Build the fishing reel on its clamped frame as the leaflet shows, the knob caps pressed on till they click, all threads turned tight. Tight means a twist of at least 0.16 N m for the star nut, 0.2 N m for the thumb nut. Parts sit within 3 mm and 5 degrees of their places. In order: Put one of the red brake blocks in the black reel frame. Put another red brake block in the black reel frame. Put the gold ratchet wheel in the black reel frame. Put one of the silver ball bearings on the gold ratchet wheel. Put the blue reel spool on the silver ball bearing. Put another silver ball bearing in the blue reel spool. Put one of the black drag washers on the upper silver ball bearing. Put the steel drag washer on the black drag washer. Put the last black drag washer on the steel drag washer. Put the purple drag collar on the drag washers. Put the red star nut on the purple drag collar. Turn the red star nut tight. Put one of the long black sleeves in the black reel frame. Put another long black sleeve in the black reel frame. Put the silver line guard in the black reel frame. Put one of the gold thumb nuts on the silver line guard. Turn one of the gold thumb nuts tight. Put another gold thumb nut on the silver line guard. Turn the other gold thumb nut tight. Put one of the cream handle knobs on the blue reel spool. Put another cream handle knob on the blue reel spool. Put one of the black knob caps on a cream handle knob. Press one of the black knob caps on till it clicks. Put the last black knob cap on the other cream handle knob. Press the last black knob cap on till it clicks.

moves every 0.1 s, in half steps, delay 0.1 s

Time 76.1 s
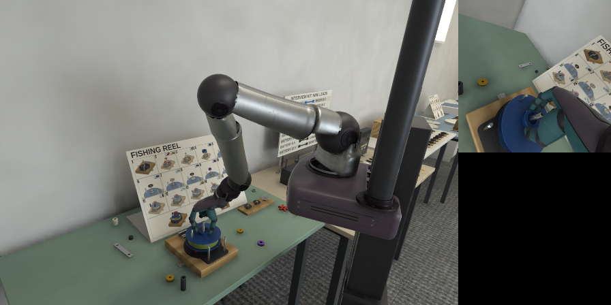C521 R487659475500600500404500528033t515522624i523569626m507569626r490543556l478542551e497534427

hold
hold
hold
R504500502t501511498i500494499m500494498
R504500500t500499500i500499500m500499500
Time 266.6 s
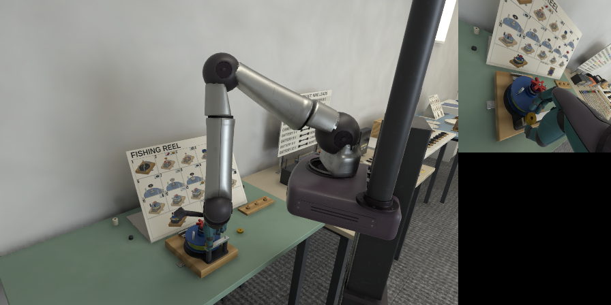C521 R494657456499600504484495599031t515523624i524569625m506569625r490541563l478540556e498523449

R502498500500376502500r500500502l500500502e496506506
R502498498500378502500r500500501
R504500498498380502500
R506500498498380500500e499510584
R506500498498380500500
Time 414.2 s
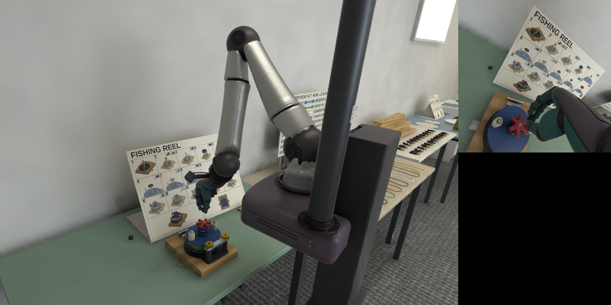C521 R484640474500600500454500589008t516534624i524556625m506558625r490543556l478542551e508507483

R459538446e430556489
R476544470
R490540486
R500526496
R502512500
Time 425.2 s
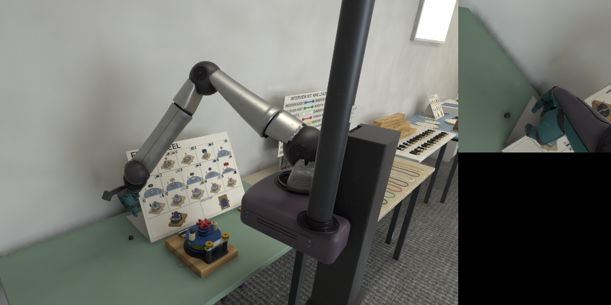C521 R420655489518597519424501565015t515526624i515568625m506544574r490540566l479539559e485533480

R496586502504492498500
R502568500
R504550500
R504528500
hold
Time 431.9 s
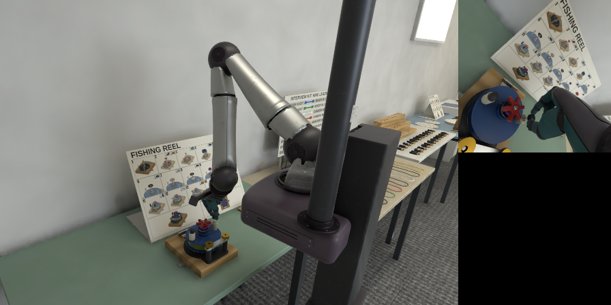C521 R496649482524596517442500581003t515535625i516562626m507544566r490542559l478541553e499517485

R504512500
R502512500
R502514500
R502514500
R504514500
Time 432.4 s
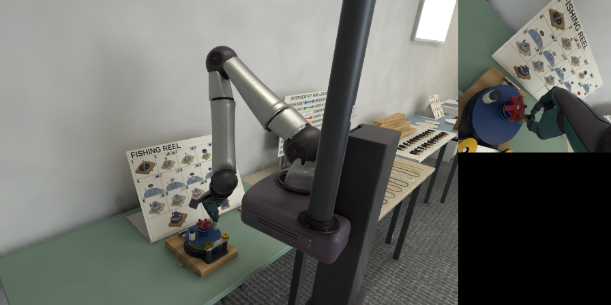C521 R496651482524596518442499581003t515535625i516562626m507544566r490542559l478541553e497520486

R504512500
hold
hold
hold
R502500502
R500500502
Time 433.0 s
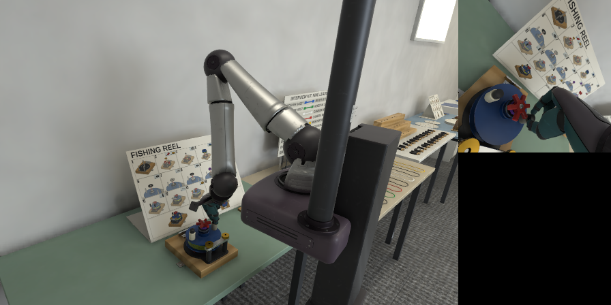C521 R496653482524596518442499581003t515535625i516562626m507544566r490542559l478541553e496523487

hold
hold
hold
Rt501504499i500496499l500500501
R502500500500502500500t500501500i500499500l500500501
Rt500499500i500501500l500500499
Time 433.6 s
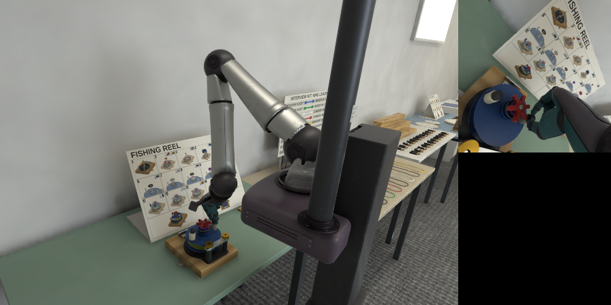C521 R495653483524596518442499581003t515535625i515562626m507544566r490542559l478541553e496523487

Rt500497500i500503500l500500499
Rt500495500i500505500
Rt501492500i500506500m500499503r500500502l500500502
Rt500494500i499502500m500498504r500500503
Rt500497500m500498504r500500503l501498503
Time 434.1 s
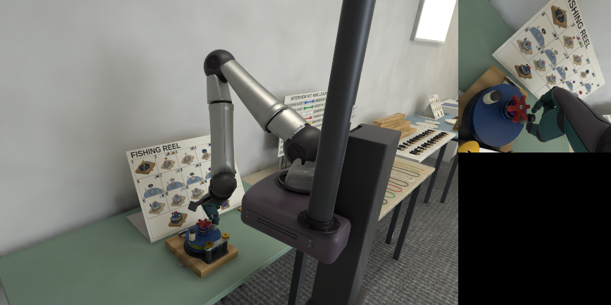C521 R495653483524596517443500582013t515528625i516568626m507543568r490542560l478540554e496523487

R502496500m500500502l501498503
R504478500m500500502r500500502l501499503
R504458500
R504444500m500500502r500500502l500500502e542438484
R504446500r500499501
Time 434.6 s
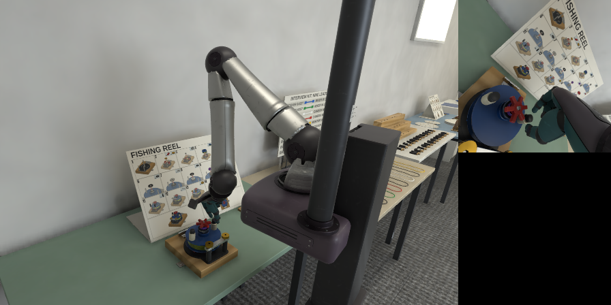C521 R495649483524596517443500582014t515526625i515567626m507542572r490542564l479539558e500516485

R502464500m500501501r500499501
R502482500m499501501
Rr500499501
Rm500501501
Rm500501501
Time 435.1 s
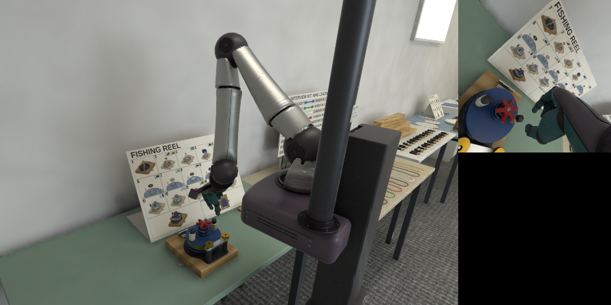C521 R495643483524596517443500582014t515526625i515567626m506543573r490541565l479539559e504511483

hold
Rt500496501i501505501m500500505
Rt500485502i500518502m499504522
Rt500472500i505529500m498527543
Rt500468498i504528498m497549544
Rt500477496i506520496m501549525
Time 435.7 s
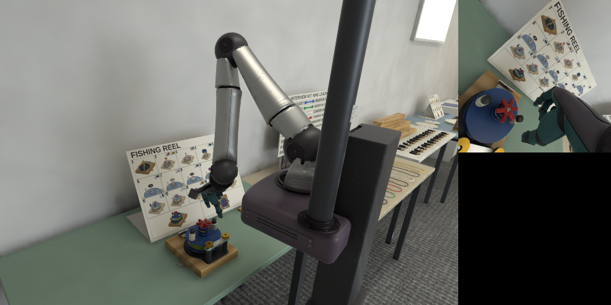C521 R495643483524596517443500582068t515499626i519596627m504569619r490541566l479539559e504511483

Ri505510498m502537506
Rm502519499
hold
hold
hold
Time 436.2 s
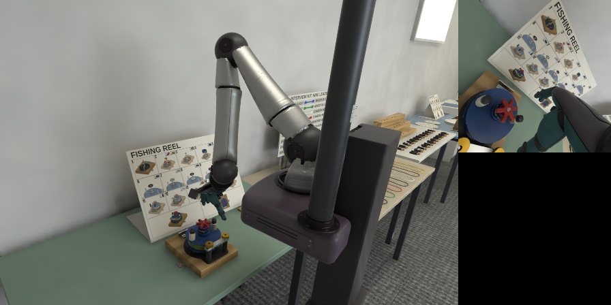C521 R495643483524596517443500582096t515488623i524606624m506606625r490541566l479539559e504511483

Rt500513501i500490501m500492500
Rt500518501i500484501m500487500
Rt500516501i500486500m500487500
Rt500514500i500488500m500487500
Rt500513500i500487500m500488500
Rt500512500i500487500m500488500
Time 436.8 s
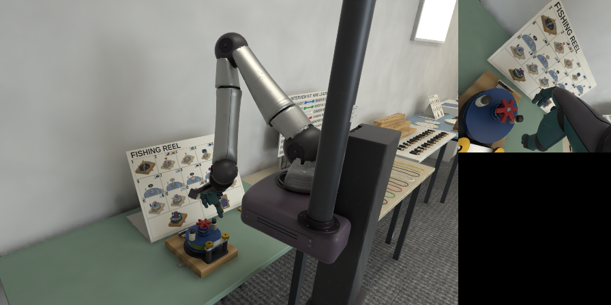C521 R495643483524596517443500582057t515513624i523583625m506586625r490541566l479539559e504511483

Rt500510500i500488500m500488500
Rt500509500i500488500m501488500
Rt500508500i500489500m501489500
Rt500507500i500495500m500490500
Rt500502500i500497500m500496500
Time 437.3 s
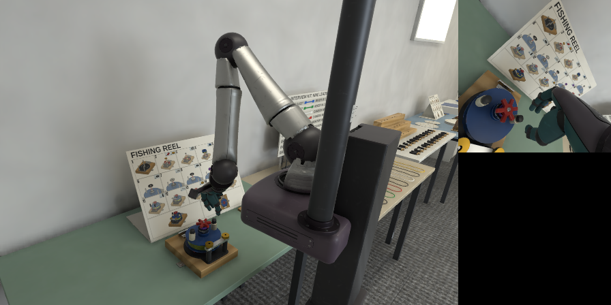C521 R495643483524596517443500582025t514526624i523566625m507568625r490541566l479539559e504511483

Rt501503500m500497500
Ri500498500
Rt500502500i500499500
Rt500503499i500498499m500498499
Rt500501500i500501500m500499500
Rt500499500i500501500
Rt500499501
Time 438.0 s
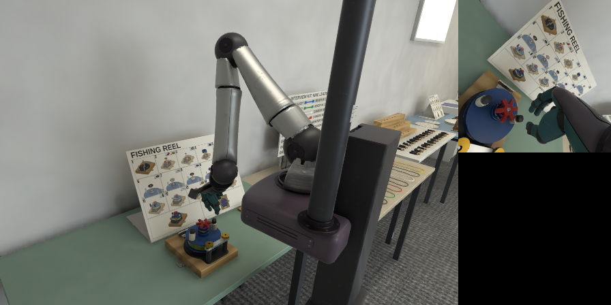C521 R495643483524596517443500582019t515530624i523564625m507564625r490541566l479539559e504511483

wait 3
R502500502498500502500
R504498504490500514500
R508498506482500528500
R510498508474500536500
R512500508472500536500
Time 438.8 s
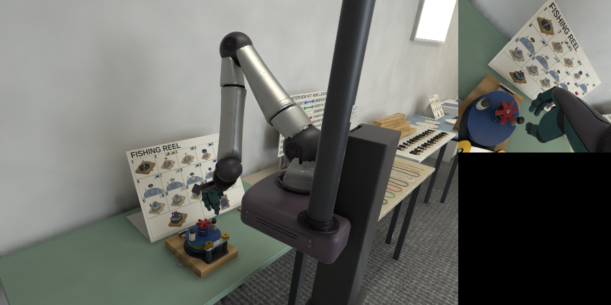C521 R495643483514598511443499582020t515530625i523564625m507564625r490541566l479539559e507510486

R508512504480500526500
R506524500
R502534498
R500532498e486548532
R502522498e492534522
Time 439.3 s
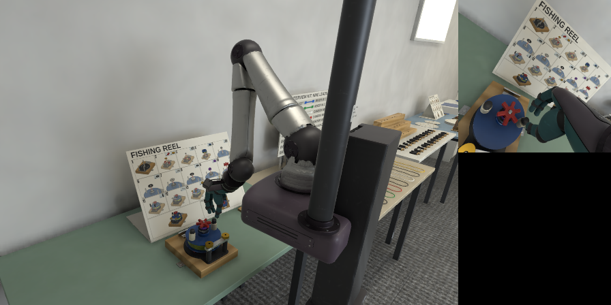C521 R496647484500600500443500582020t515530625i523564625m507564625r490541566l479539559e515515498

Re498516512
hold
hold
Rt500506499i500496500m500496500
hold
Rt500505500i500496500m500495500
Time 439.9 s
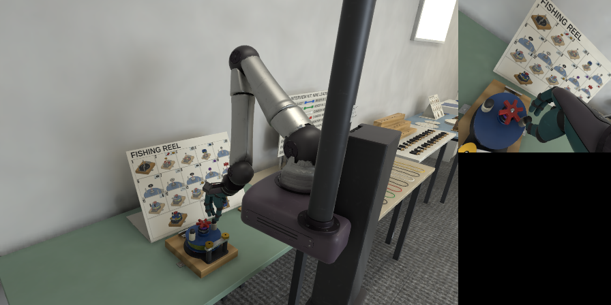C521 R496649483500600500443500582015t515532624i524562625m507562625r490541566l479539559e514519501

Rt500503500i500496500m500495500
Rt500503500i500496500m500495500
Rt500504500i500496500m500495500
R502500500t500504500i500496500m500495500
R502504500t500504500i500496500m500495500
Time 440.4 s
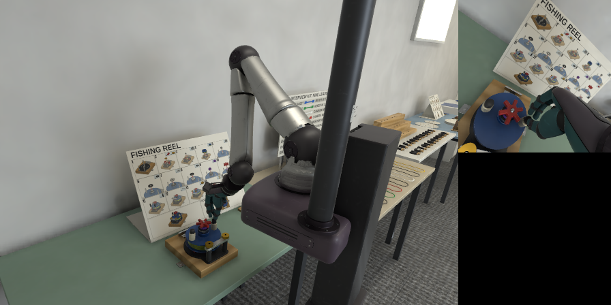C521 R496649483500600500443500582003t515538624i524557625m507555625r490541566l479539559e514519501

R502508500t500504500i500495500
R502512500t500502499i500499499
R502512500t500507498i499497499m499496498r500500499l500501499
R502514498m499497499r500500497l501500497
R502516498t500508498i499497499m500497499l501501497
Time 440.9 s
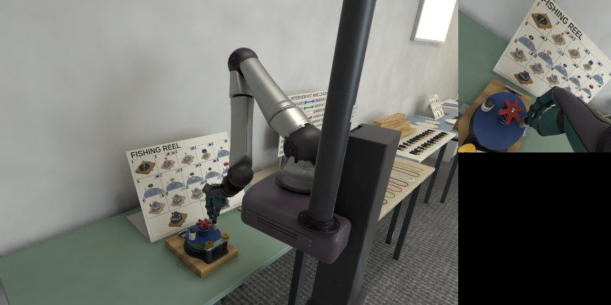C521 R496651484500600500443500582000t515541624i523552625m506550625r490541566l478539559e513521502

R502518498r500500497
R502522498r500500497l500501498
R500500500
Rr500501498
R500500498
